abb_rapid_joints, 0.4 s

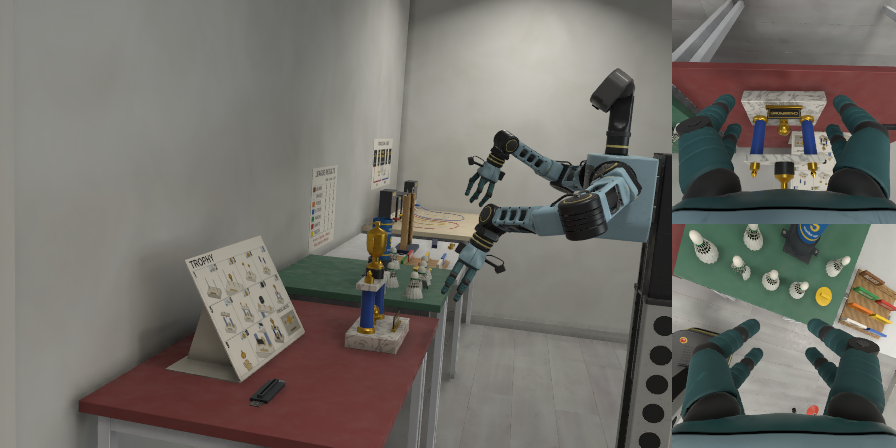R joints 49 76 -28 125 73 -99 107, 454 -345 365, 41 -11 -91, 33 -91 25, 48, tips 19 -32 131, 19 32 131, -19 33 131, -19 -33 131. L joints 53 71 -73 127 -133 69 151, 457 259 168, 43 1 -90, -1 100 1, 101, tips 19 59 131, 19 -59 131, -19 -59 131, -19 59 131. Torso joints 729. Base. Camera 317 2115 587, 25 -96 -14, -96 -26 6
T_ROB_R: MoveAbsJ [48.9,76.3,-28.1,125.4,73.5,-98.8,106.6], vmax, fine, tool0;
T_ROB_R: g_MoveTo 48.4;
T_ROB_R: Set_thumb [18.6,-32.4,130.9];
T_ROB_R: Set_index [18.6,32.2,130.9];
T_ROB_R: Set_middle [-18.6,33.3,131.4];
T_ROB_R: Set_ring [-18.6,-33.1,131.3];
T_ROB_L: MoveAbsJ [53.3,71.3,-73.1,126.8,-132.7,69.1,151.5], vmax, fine, tool0;
T_ROB_L: g_MoveTo 101.4;
T_ROB_L: Set_thumb [18.8,58.8,130.8];
T_ROB_L: Set_index [18.6,-58.8,131.1];
T_ROB_L: Set_middle [-18.6,-59.0,131.0];
T_ROB_L: Set_ring [-18.6,58.8,131.0];
Set_torso [729.4];
Set_base [0.0,0.0,0.0];

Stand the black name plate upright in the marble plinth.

T_ROB_R: MoveAbsJ [48.9,76.2,-28.2,125.4,73.4,-98.9,106.7], vmax, fine, tool0;
T_ROB_R: g_MoveTo 48.7;
T_ROB_R: Set_thumb [18.6,-32.6,130.9];
T_ROB_R: Set_index [18.6,32.5,130.9];
T_ROB_R: Set_middle [-18.6,33.0,131.3];
T_ROB_R: Set_ring [-18.6,-32.8,131.2];
T_ROB_L: MoveAbsJ [53.3,72.1,-72.8,128.2,-132.0,70.0,151.7], vmax, fine, tool0;
T_ROB_L: Set_index [18.6,-59.2,131.0];
T_ROB_L: Set_middle [-18.6,-58.7,130.9];
T_ROB_L: Set_ring [-18.6,58.9,130.9];
Set_base [0.1,0.0,0.0];
